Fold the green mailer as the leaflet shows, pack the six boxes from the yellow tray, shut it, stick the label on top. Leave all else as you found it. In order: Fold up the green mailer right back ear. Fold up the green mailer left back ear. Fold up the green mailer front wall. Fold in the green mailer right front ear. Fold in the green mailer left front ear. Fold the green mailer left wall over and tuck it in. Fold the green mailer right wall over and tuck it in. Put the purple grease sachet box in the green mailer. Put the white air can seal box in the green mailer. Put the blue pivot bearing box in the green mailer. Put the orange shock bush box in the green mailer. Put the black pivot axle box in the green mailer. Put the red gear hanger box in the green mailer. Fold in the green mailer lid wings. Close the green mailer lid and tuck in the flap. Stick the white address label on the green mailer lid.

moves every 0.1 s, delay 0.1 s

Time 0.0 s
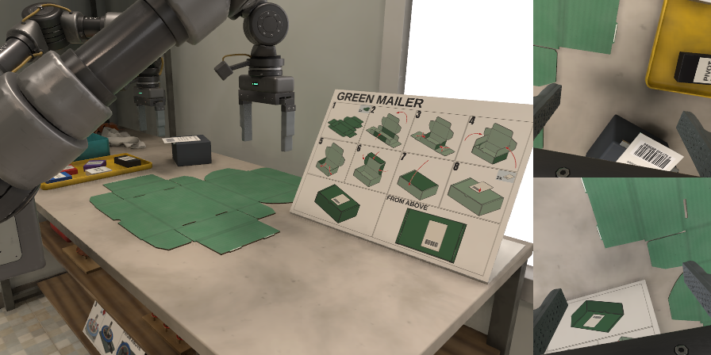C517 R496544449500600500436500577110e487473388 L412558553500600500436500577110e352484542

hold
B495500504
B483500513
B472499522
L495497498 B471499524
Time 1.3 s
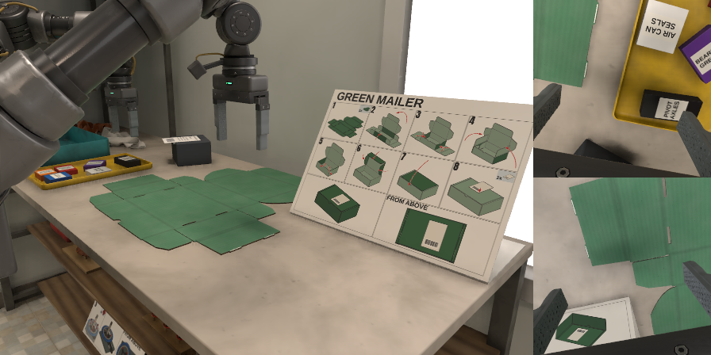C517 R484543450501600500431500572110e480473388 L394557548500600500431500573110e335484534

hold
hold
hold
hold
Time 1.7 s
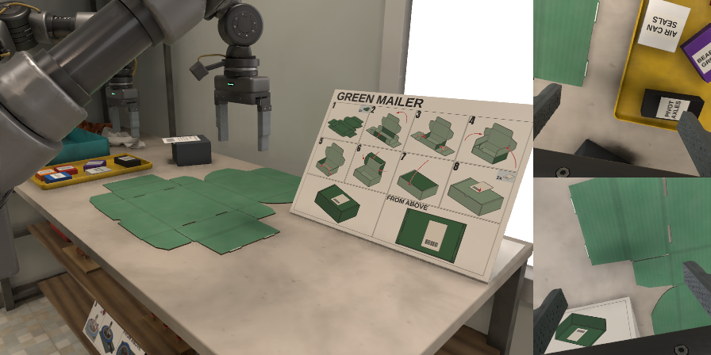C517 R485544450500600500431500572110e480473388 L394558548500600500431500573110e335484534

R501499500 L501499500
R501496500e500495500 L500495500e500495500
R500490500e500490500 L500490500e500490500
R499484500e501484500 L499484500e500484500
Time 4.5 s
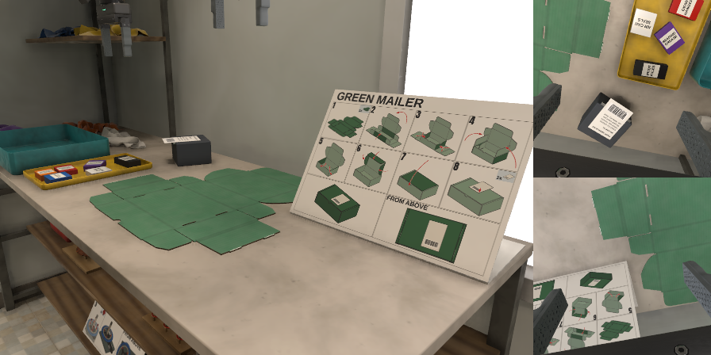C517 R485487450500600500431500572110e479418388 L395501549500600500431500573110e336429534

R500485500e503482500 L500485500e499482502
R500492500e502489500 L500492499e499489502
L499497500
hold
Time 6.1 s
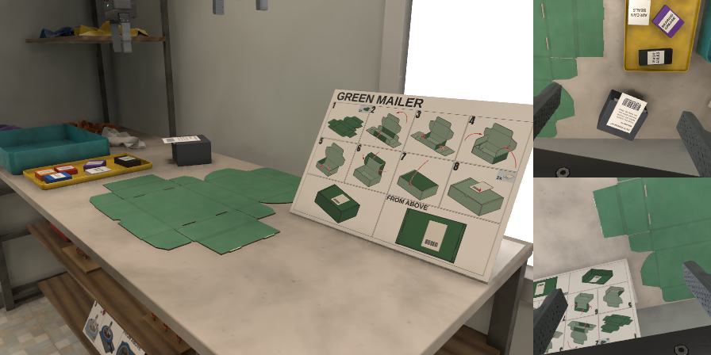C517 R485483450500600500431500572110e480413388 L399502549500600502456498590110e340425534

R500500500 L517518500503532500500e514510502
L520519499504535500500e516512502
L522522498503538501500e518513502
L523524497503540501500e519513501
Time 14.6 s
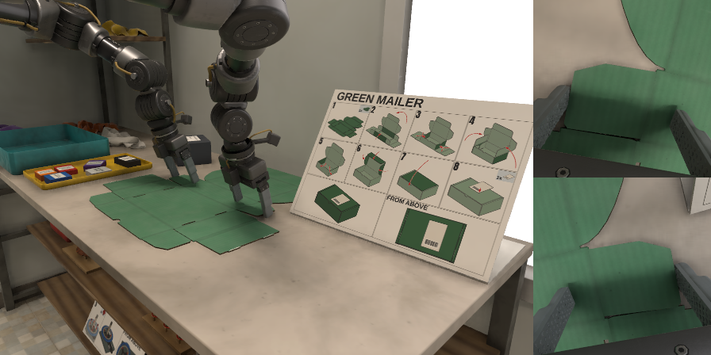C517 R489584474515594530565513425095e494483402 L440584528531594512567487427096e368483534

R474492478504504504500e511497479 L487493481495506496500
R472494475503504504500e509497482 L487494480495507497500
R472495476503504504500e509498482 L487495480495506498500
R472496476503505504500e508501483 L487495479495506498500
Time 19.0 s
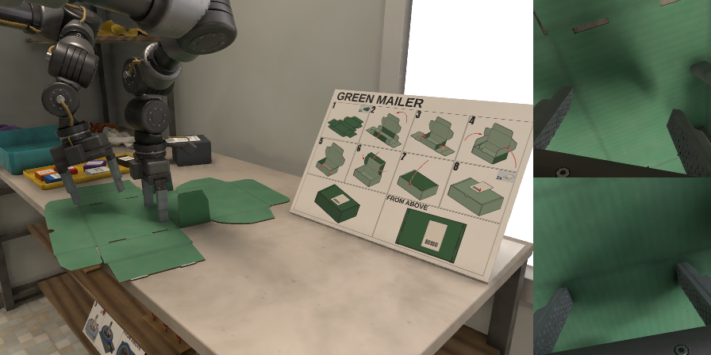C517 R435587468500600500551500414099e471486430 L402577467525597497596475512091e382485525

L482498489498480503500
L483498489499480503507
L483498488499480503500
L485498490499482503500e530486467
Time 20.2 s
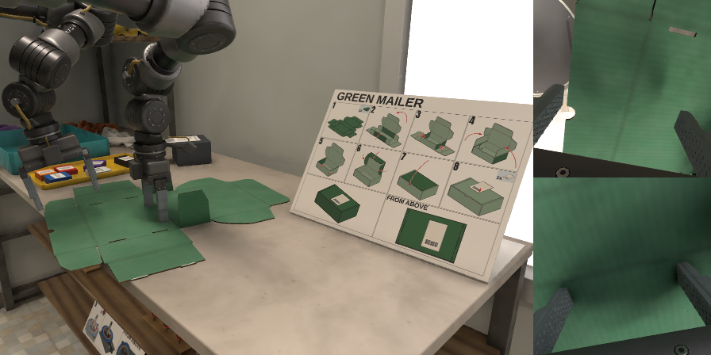C517 R435587468500600500551500414099e471486430 L391578459520598504584481550105e397485509

L500528500
L505521503
L509512505
L508502505
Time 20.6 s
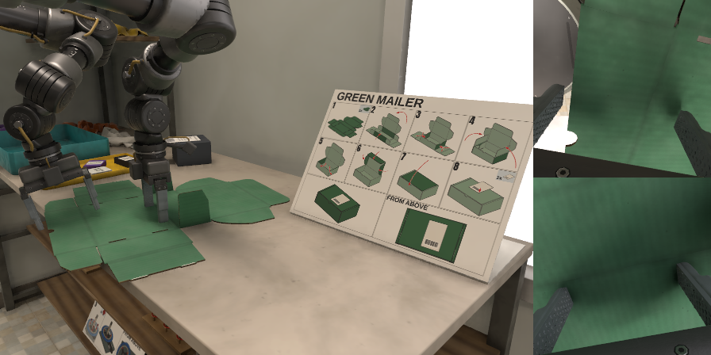C517 R435587468500600500551500414099e471486430 L392588460520598504584481551105e392494511

L504494503500500499500
L502489501501500498500
L502487501502500497500
L502485501502500497500
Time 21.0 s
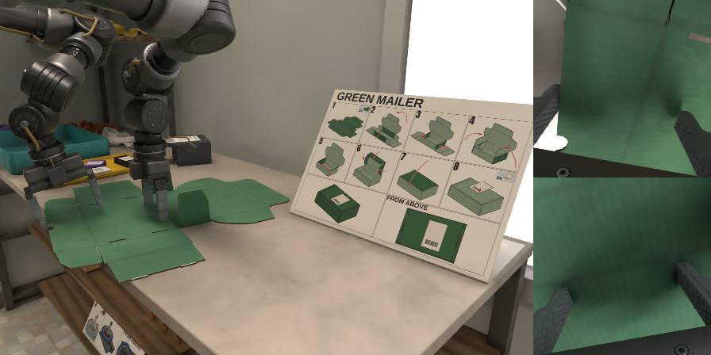C517 R435587468500600500551500414099e471486430 L392585460521598505584479551106e394491510

L503483502502500496489
L504482502502500496500e519476480
L504482502502500496469e523468472
L507484503502500497500
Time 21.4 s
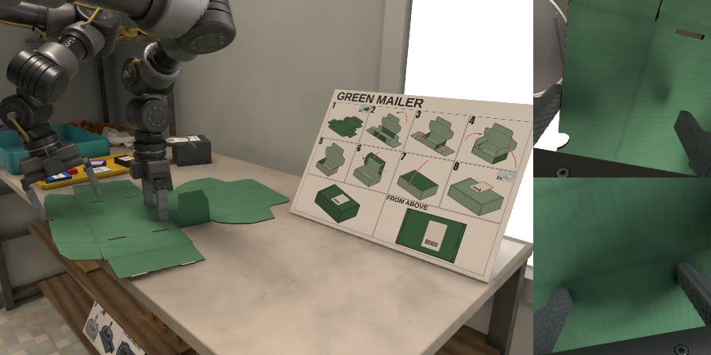C517 R435586468500600500551500414099e471486430 L392579460526596507583474550091e402482502

L510487505502500498471
L513494507500500500500
L517502511498500503474
L514508511495499506500
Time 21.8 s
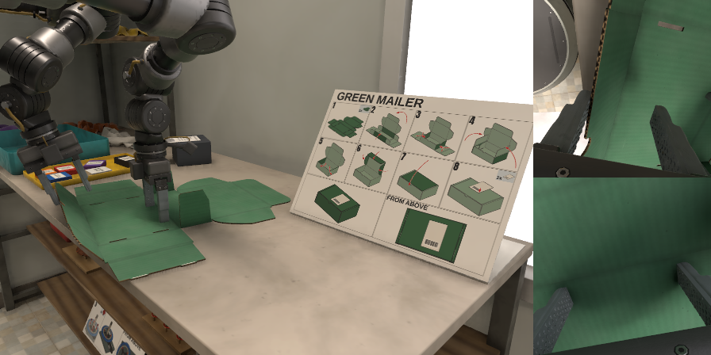C517 R435587468501600501551500414099e471486430 L395574461526596508583473549049e400477506

L508511507493500508477
L504513504493500509500
R499508498 L501510501493500509477
L499505500493500509500
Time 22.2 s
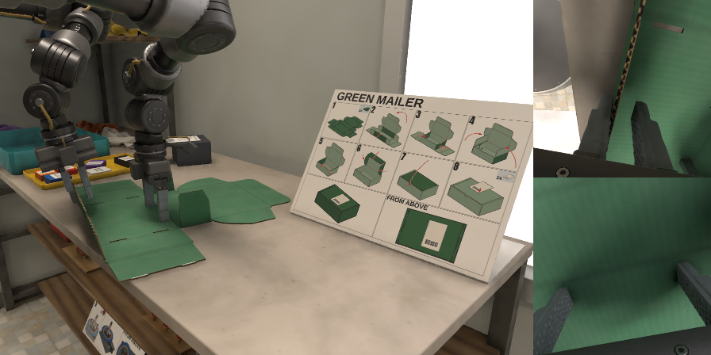C517 R435587468501600501551500414099e471486430 L397578463513599498585490551006e390480518

L499504500494500508500
L500503500496500506500
L499504500
hold
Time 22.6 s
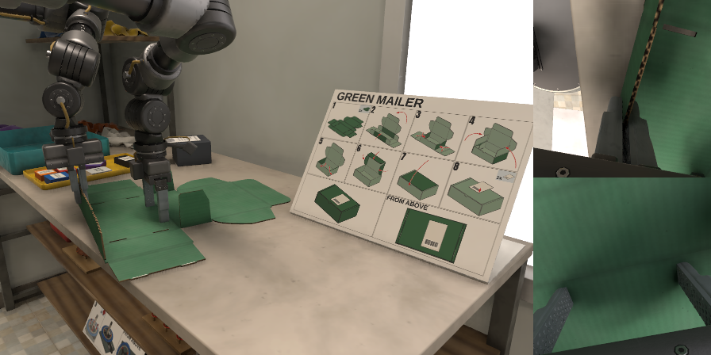C517 R435587468501600500551500414099e471486430 L396578463505600493586499551002e387480521

hold
hold
R495488494500499501482 L499502500
R491470487500499501462 L499501500
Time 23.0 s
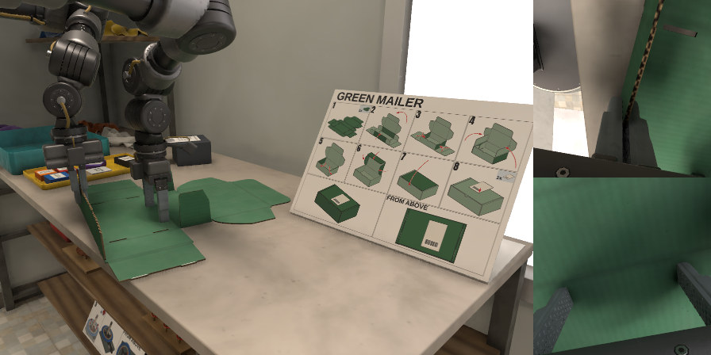C517 R435586468501600500551500414099e471485430 L396578463506600494586499551002e387480521

R491460476503500500500
R493463465505500500461 L499500501499499501500
R499468465507499500500 L504500509
R506471471507499500473e524477477 L510501517e489494510
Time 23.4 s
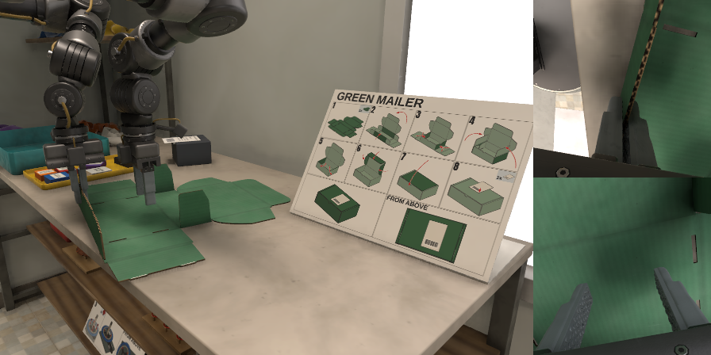C517 R431572457500600505552504414045e479476424 L396578463505600493586500551002e386479522

R507477474507499501500e521479478 L514501523500498500500
R505482474506499500486e517487481 L515501524
R501489472506499499500e512495487 L514501523500498500500
R498496472505499499492e507499492 L514500522500498500500
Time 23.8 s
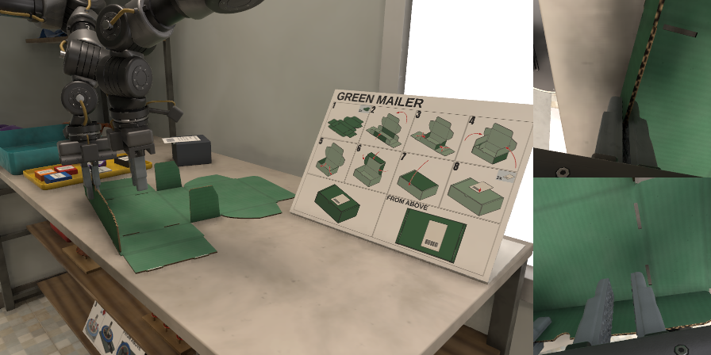C517 R434563445501599516553514416014e486470416 L403578473505600493585500553002e381476526

R497501472504499499500 L514500523500498500500
R497505474504499499495 L514500522500498500500
R498521477503500501500 L509501514
R500536483503500503500 L504501506
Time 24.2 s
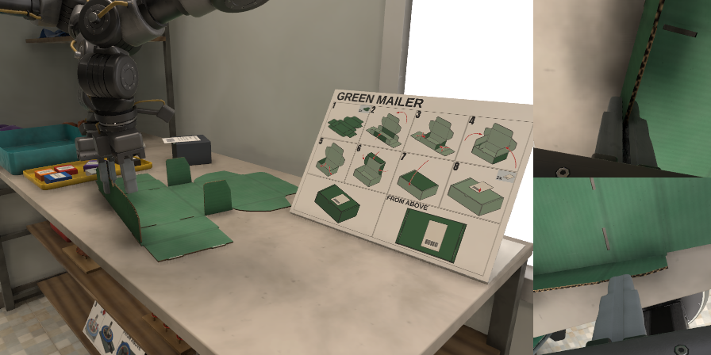C517 R432566434501598522554518418000e488475414 L407578481505600493584500554002e378475529

R508539493502500504500
R516531503502499504500 L501500499499499501500
R523517514500499503500
R525507522
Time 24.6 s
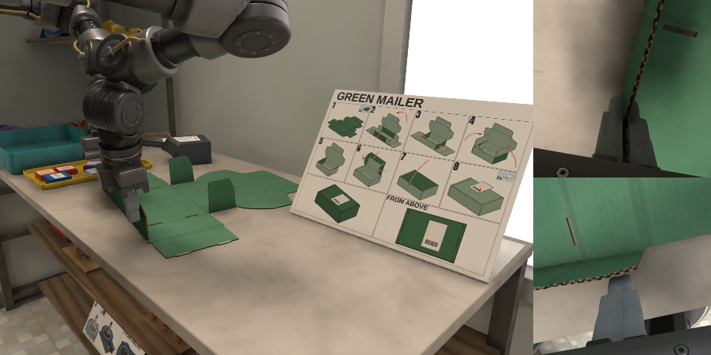C517 R436578433496597524553522418000e495489398 L408578481505600493584500555002e378475529

R521500530499499502500
R514499534499500502500
R505499536499500502500
R495500536499500502500e488497525
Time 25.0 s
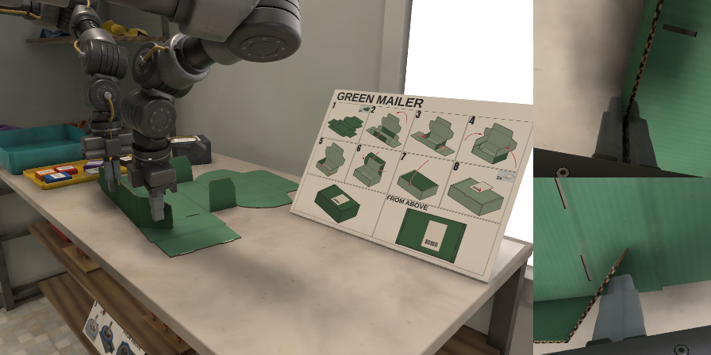C517 R444578445493597522553522418000e495488399 L408578481505600493583500556002e378475529

R485500533499499502500e485498529
R476499529499499502500e483500530
R469499521499500502500e481503529
R466500514499500502500e481505526
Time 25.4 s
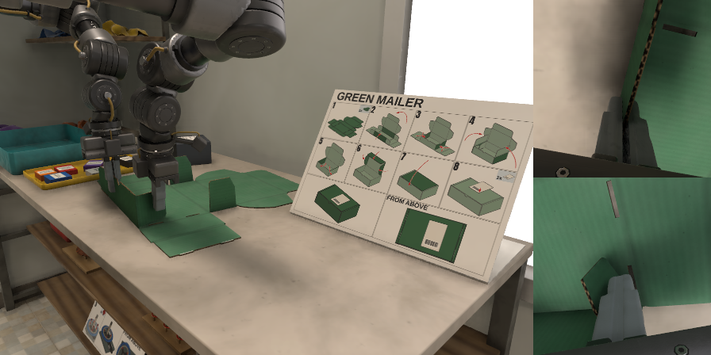C517 R437578458490597520554522419000e488487411 L408578481505600493583500555002e378475529

R469501505e484506520
R476500499500499501500e489504513
R486500498
R494499499500500501500
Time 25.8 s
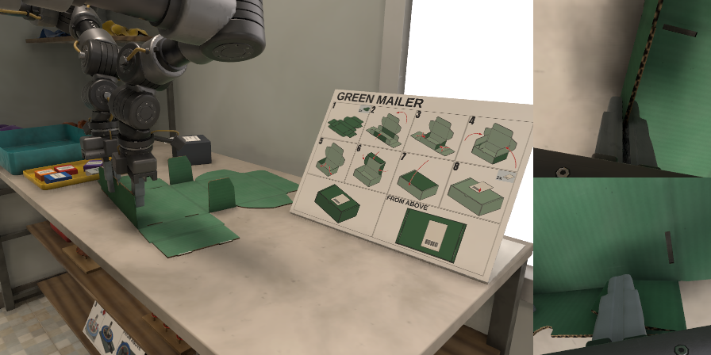C517 R426579460489597519554522419000e483489417 L407578481504600493584500554002e378475529

hold
hold
R503480503498501500500
R511462507497502499514
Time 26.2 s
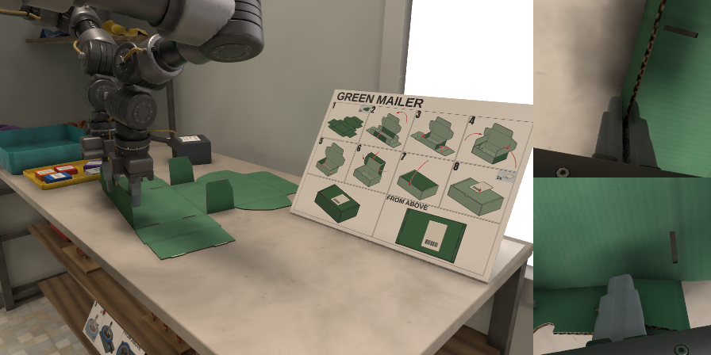C517 R426576460488598518553522418000e483487417 L408578481504600493584500554002e378475529

R526461508494502499510
R540472507491500500519
R548482506489499501500
R552488507489499502514 L500501500
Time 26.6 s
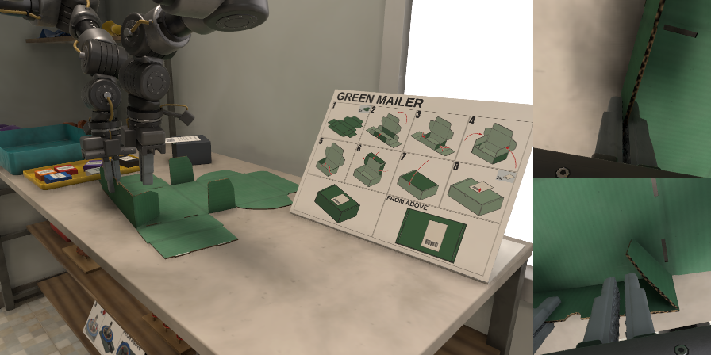C517 R438564463489599510552514416010e487475415 L408578481505600493584500554002e378475529

R549496510490500502500
R547501514492500502505e497491506
R544506516493500502500
R542510517494499503500
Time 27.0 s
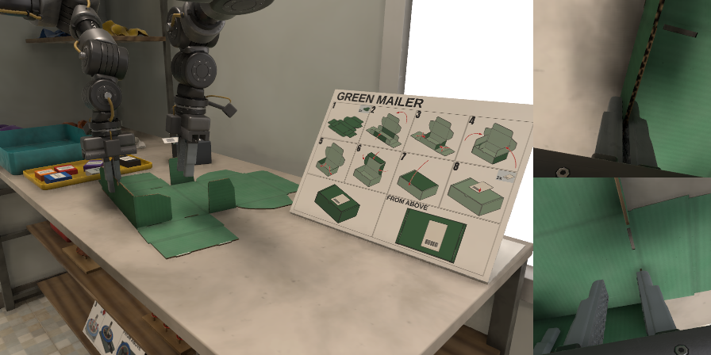C517 R460564468485599495552504415029e486471417 L408578481505600493584500555002e378475529

R535516514495500502500
R528522511496500501497
R516527506
R506528502
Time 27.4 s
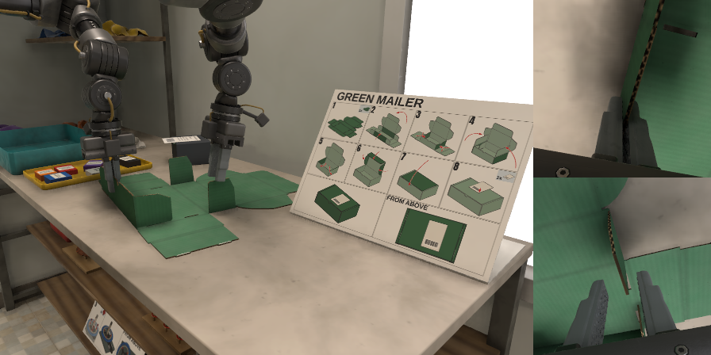C517 R471570472482598490552500415027e479477424 L408578481505600493584500555002e378475529

R500519500
hold
R500501500500500500500
R500500500500500500494
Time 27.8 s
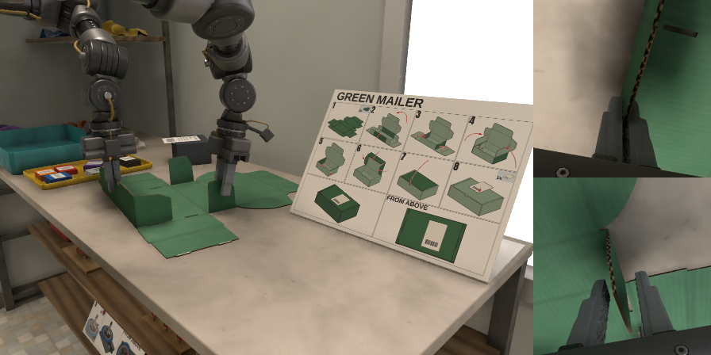C517 R471576472482598489553500415026e478480425 L408578481505600493584500555002e378475529

hold
R500500500500500500494
hold
R500500500500500500495
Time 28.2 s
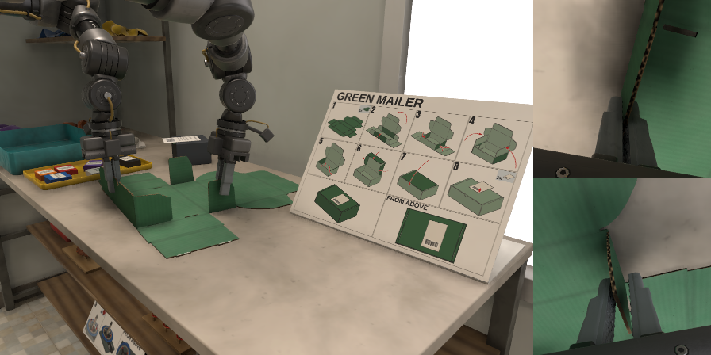C517 R471576472482598489553500415014e478480425 L408578481505600493584500555002e378475529

hold
R500500500500500500497
hold
R501500499500500500497
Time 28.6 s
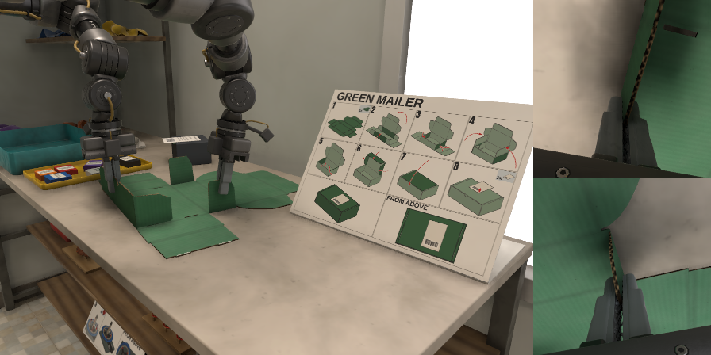C517 R471576473482598490553501415003e478480425 L408578481505600493584500554002e378475529

hold
R501500499499501499500
R501500499499501499504
hold
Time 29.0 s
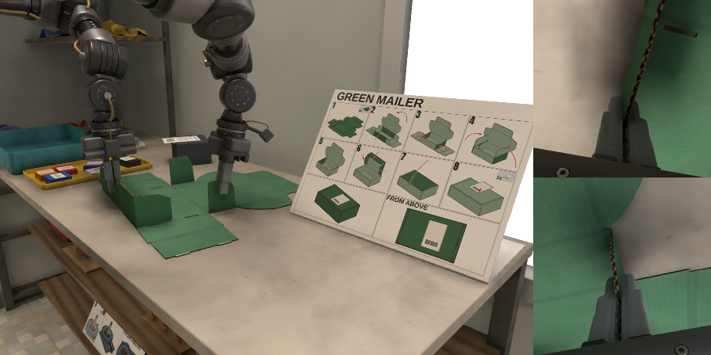C517 R471576472482598490553501415002e478480425 L408578481505600493584500554002e378475529

hold
hold
hold
R499498497503501493500
R496496496507501487500
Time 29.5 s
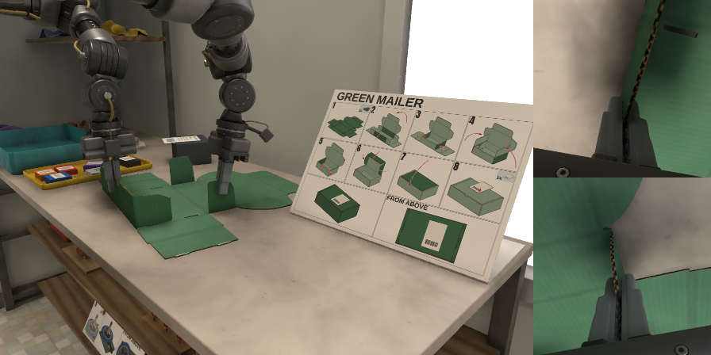C517 R471576472485598491553500415002e479479424 L408578481505600493584500554002e378475529

R494494495510500483500
R494494495511500483500
R493494495511500483500
R492495495510500483500
